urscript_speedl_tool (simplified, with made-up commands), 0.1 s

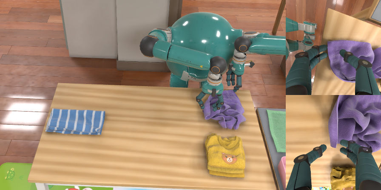R 316 1132 1149, -1 100 0, 100 1 -4, 34, tips 0 -26 145, 12 25 147, -12 25 147. L 460 1156 1317, 0 100 -6, 19 -6 -98, 32, tips 0 25 145, 12 -24 146, -12 -24 146. Base. Camera 1993, 1 68 73, 100 -2 0

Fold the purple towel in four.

right: speedl(in_tool([-0.006, 0.000, 0.009, 0.00, 0.00, 0.00]), a=5)
right: rq_move(179)
right: set_thumb([0.000, -0.030, -0.008])
right: set_index([0.000, 0.024, 0.001])
right: set_middle([0.000, 0.031, -0.001])
left: speedl(in_tool([0.000, -0.005, 0.011, 0.08, -0.01, -0.09]), a=5)
left: rq_move(190)
left: set_thumb([0.000, 0.000, 0.000])
left: set_index([0.000, 0.000, 0.000])
left: set_middle([0.000, 0.000, 0.000])
set_base([0.000, 0.000, 0.00])
